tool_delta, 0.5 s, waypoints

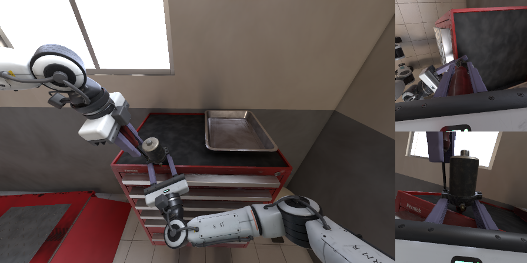R -151 356 373, -39 -23 89, 92 -12 37, 55. L -194 277 323, 13 94 31, -4 -31 95, 32. Camera 389, 0 55 83, 100 0 0

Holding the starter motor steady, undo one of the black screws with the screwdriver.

R510500502496504508489 L504495522504501483470
